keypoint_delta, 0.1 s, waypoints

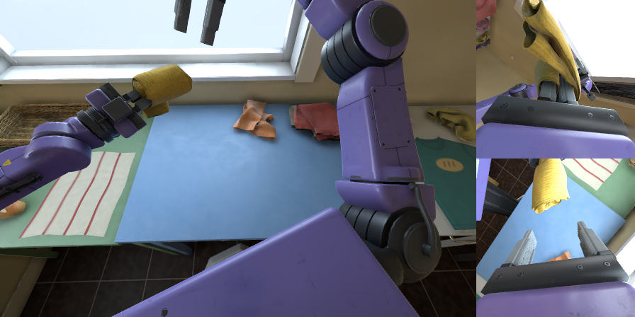R -93 170 428, -33 87 -36, -74 -1 67, 76. L -175 243 341, 67 -7 74, -54 -73 41, 8. Base. Head -24 57. Camera 1433, 0 84 54, 100 0 0

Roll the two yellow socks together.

R512518513483484482484485482 L500501500498519504502478496 B501500500 E501500
